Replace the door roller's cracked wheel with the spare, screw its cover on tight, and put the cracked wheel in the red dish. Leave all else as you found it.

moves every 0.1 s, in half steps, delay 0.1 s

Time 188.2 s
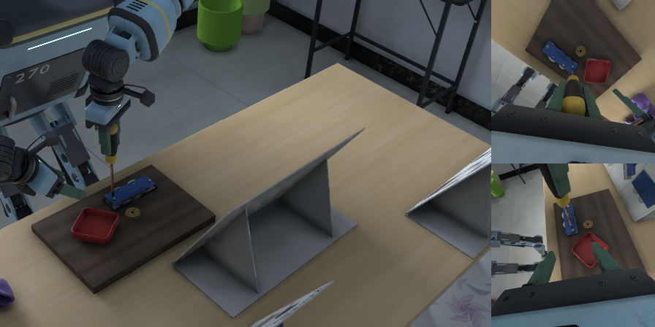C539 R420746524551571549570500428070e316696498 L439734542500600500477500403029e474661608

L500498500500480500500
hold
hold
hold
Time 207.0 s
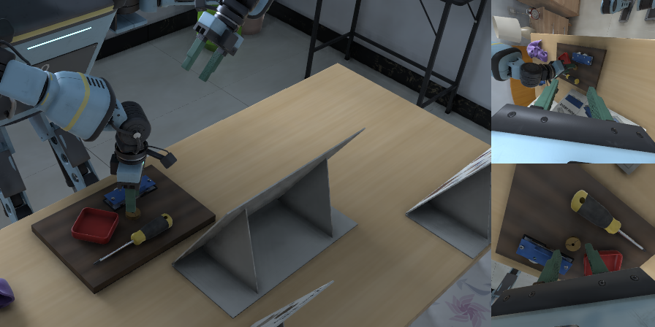C539 R450766535500600500497500400046e387672516 L481708582452574453560567544055e512698678

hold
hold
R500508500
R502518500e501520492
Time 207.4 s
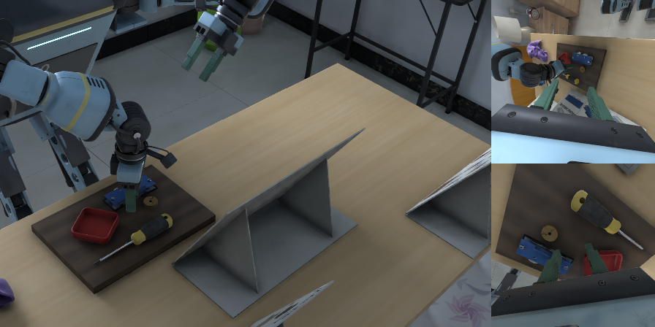C539 R450766535500600500497500400046e388672516 L481708582452574453560567544055e512698678

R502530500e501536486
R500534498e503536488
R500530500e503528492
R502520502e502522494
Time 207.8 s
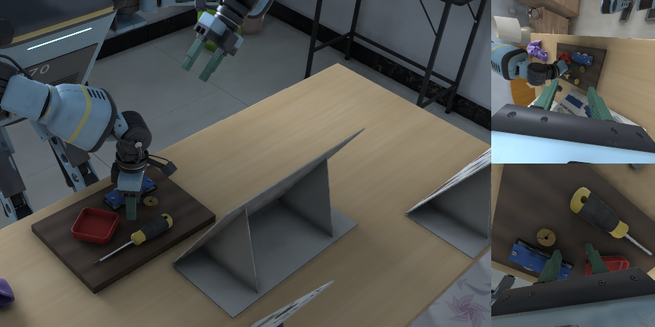C539 R451772534500600500497500400046e388678514 L481709582452574453560567544055e512698678

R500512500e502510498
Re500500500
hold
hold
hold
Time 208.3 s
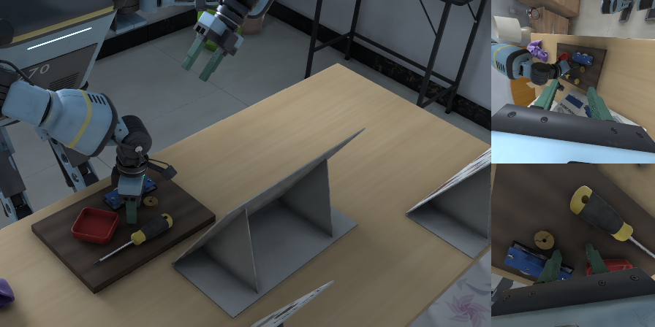C539 R451774535500600500497500400046e388681514 L481708582452574453560567544055e512698678

R500490502
R502476502500500500505
R507460509500506500500
R517454517500514500500
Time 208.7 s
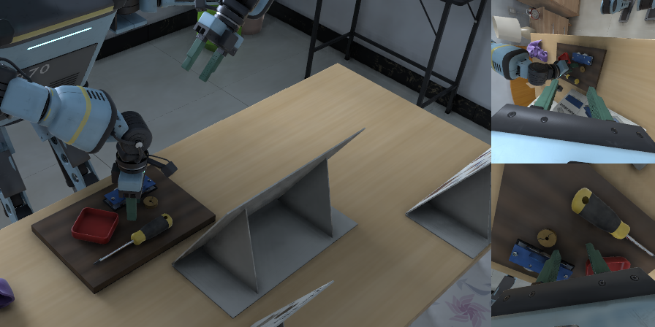C539 R451771535500600500497500400051e388679514 L481708582452574453560567544055e512698678

R531470535500526500497
R539492547500534500500e541494537
R533500541500528500500
R522500524500516500500
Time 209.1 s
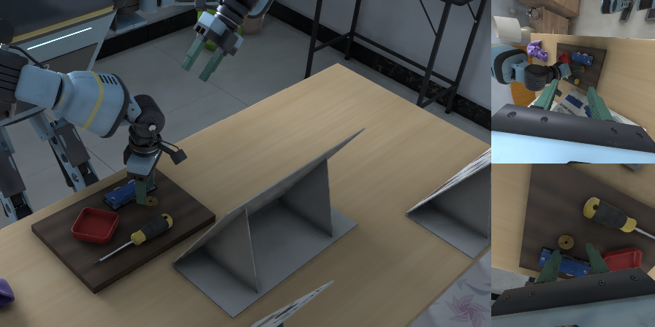C539 R458766543500600500477500403048e393676519 L481708582452574453560567544055e512698678

R509502511500508498500
hold
hold
hold
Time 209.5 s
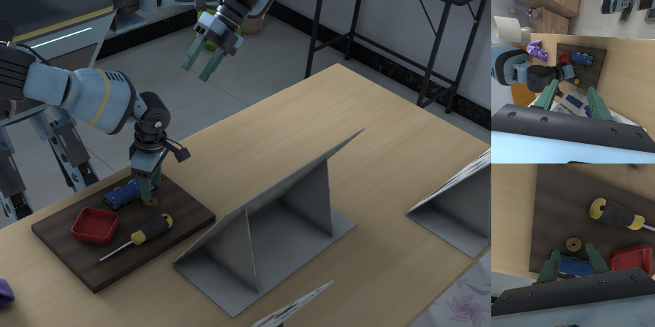C539 R460766545500600500471500404048e395676521 L481708582452574453560567544055e512698678

hold
R500508498
R500516498
R500528498
R500534498
R500530500
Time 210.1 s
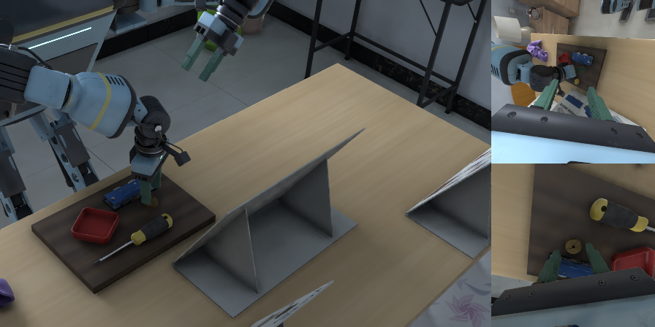C539 R460769545500600500471500404048e396679521 L481708582452574453560567544055e512698678

R500520500
R500510500
hold
hold
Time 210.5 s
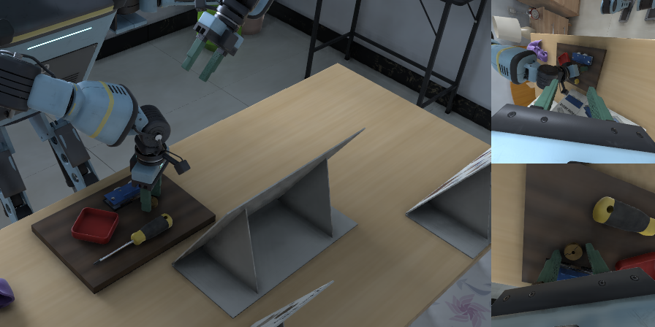C539 R460774545500600500471500404048e397682521 L481708582452574453560567544055e512698678

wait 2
R500500500500500500493
hold
R500500500500500500493
R500500500500500500493
hold
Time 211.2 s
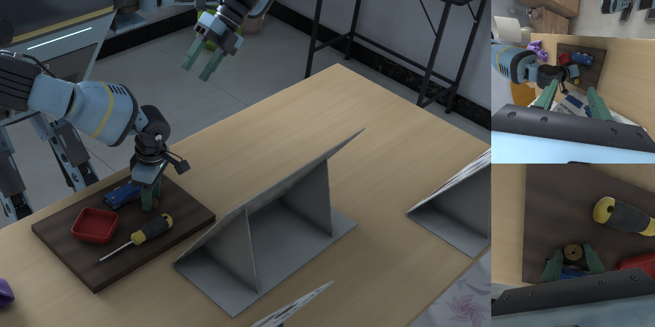C539 R460774545500600500471500404035e397682521 L481708582452574453560567544055e512698678

R500500500500500500493
hold
R500500500500500500493
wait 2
R500488500e502490504
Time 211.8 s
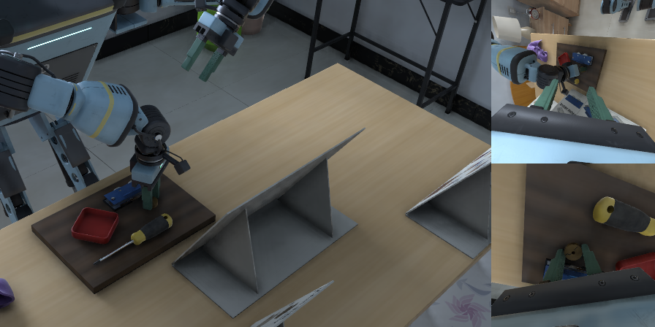C539 R460774545500600500471500404033e397682521 L481708582452574453560567544055e512698678

R498474498e498480504
R492456493
R481448487
R459464465
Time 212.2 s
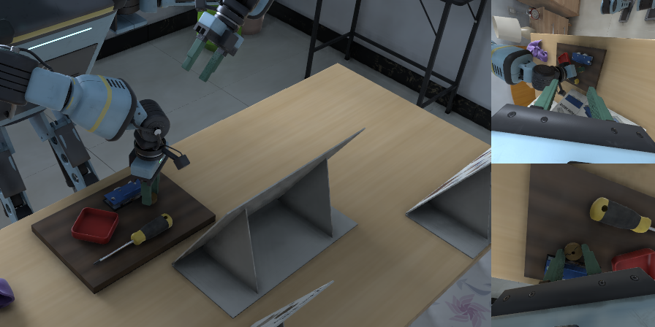C539 R459769544500600500471500404033e395678521 L481709582452574453560567544055e512698678

R434488443500500502500e437478457
R421500434e424496446
R419502434e416508443
R427502438e421508454
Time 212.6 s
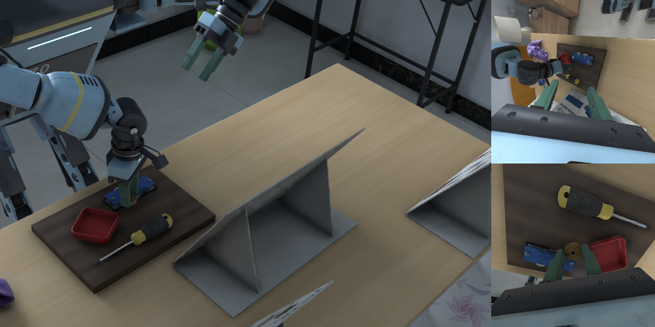C539 R444764532500600500472500404033e377674509 L481709582452574453560567544055e512698678

R438500447e431508465
R459506465e452516474
R479512482e475520484
R492508493
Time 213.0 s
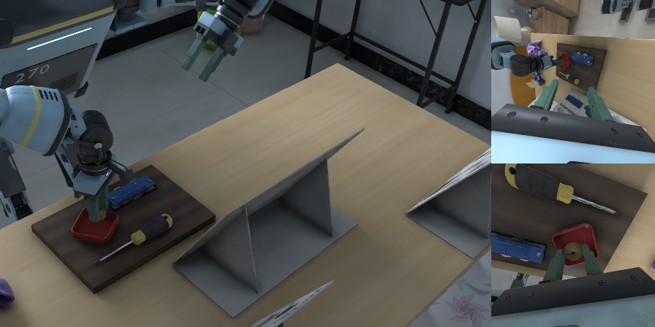C539 R433765522500600500472500404033e367676503 L481708582452574453560567544055e512698678

hold
hold
hold
hold
R500512500 Le498488502
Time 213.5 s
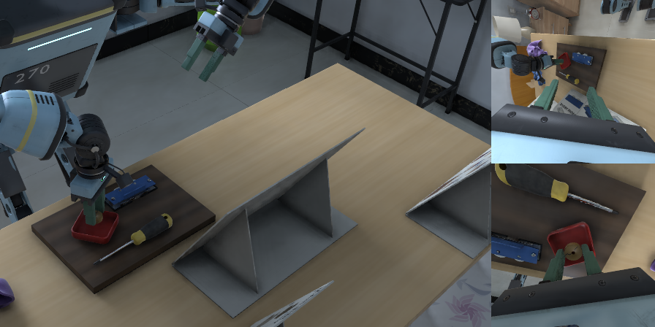C539 R432766521500600500472500404033e366677502 L481708582452574453560567544055e512698678

R500522500
R500528500
R500532500
R502520500
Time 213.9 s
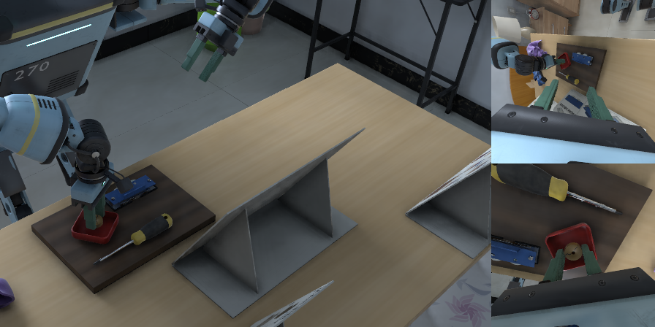C539 R432770521500600500472500404033e367679502 L481709582452574454560567544055e511697678

R500514500
R500508500
hold
hold
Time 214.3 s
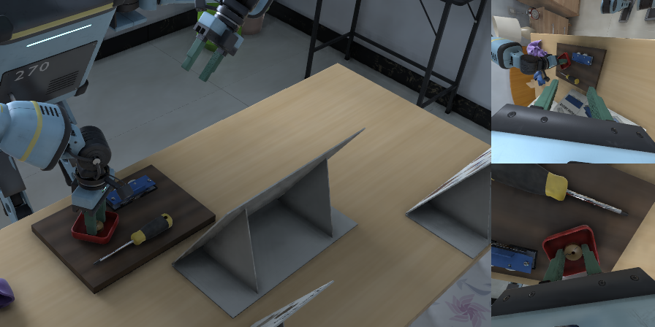C539 R432773521500600500472500404033e368681502 L481708582452574453560567544055e511697678

R500502500500500500514
R500502500500500500511
hold
hold
hold
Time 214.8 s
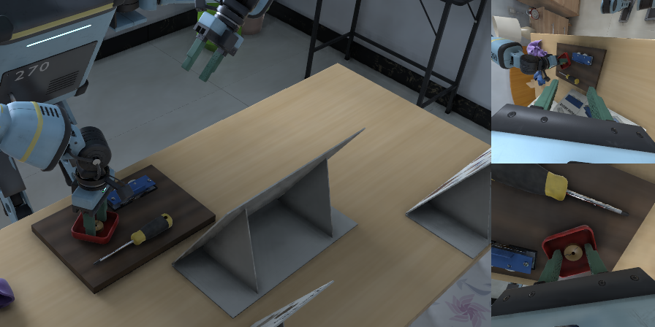C539 R432773521500600500471500404044e368681502 L481709582452574453560567544055e511697678

hold
R500488500
R500476500
R500456500
R500438500e484464505
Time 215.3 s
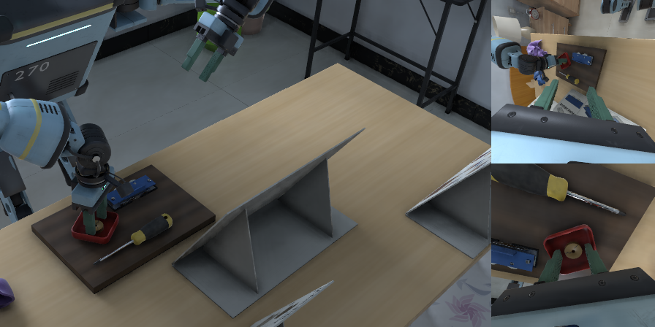C539 R432771521500600500472500404044e367680502 L481708582452574453560567544055e511697678

R500424500e479458506
R500422500e479462506
R500424500e483462509
R500432500
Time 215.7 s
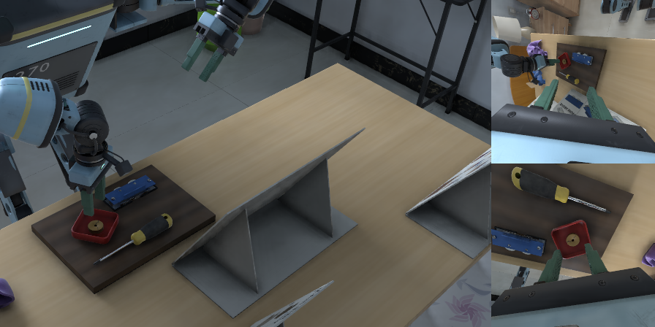C539 R432753521500600500472500404044e362669504 L481708582452574453560567544055e511697678

R500450500
R500470500
R500486500
hold
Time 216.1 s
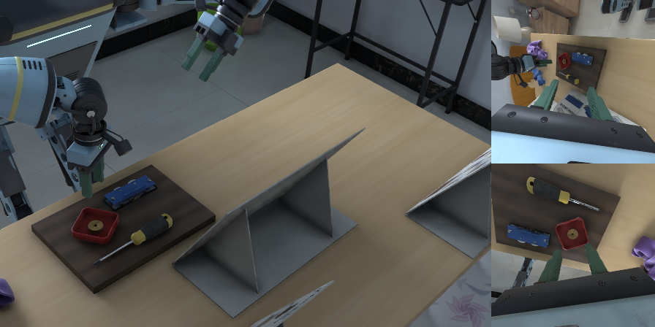C539 R432744521500600500472500404044e361667504 L481708582452574453560567544055e511697678

hold
hold
hold
hold
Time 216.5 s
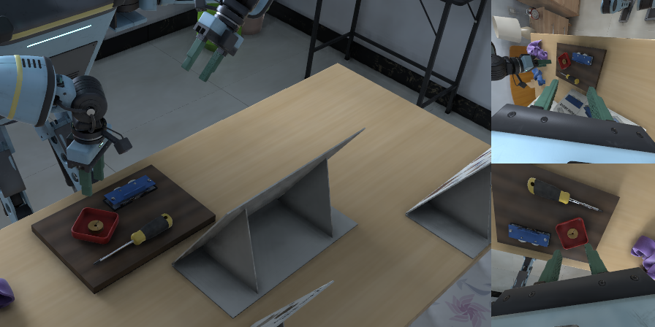C539 R432743521500600500472500404044e360666505 L481708582452574453560567544055e511697678

hold
hold
hold
hold
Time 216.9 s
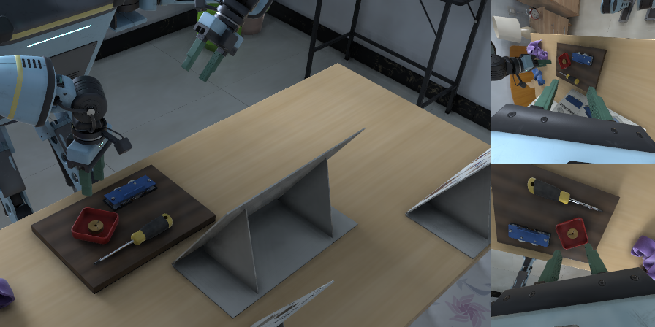C539 R432743521500600500472500404044e361666504 L481708582452574453560567544055e511697678

done
